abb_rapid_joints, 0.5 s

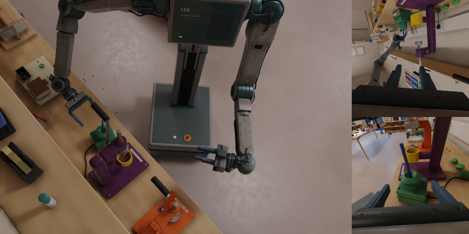R joints -34 57 82 151 -50 -121, 360 -497 167, 60 69 -40, 76 -65 1, 95. L joints 21 -2 72 -95 102 80, 556 21 287, -21 -97 -7, 95 -22 21, 40. Torso joints 898. Camera 1004 -159 1575, -43 5 -90, -3 100 7
T_ROB_R: MoveAbsJ [-34.1,56.8,82.4,151.2,-50.3,-121.4], vmax, fine, tool0;
T_ROB_R: g_MoveTo 95.5;
T_ROB_L: MoveAbsJ [21.3,-1.5,71.8,-94.7,101.9,80.3], vmax, fine, tool0;
T_ROB_L: g_MoveTo 40.0;
Set_torso [897.9];

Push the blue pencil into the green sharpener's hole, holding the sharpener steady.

T_ROB_R: MoveAbsJ [-34.7,57.4,82.4,152.4,-50.4,-122.1], vmax, fine, tool0;
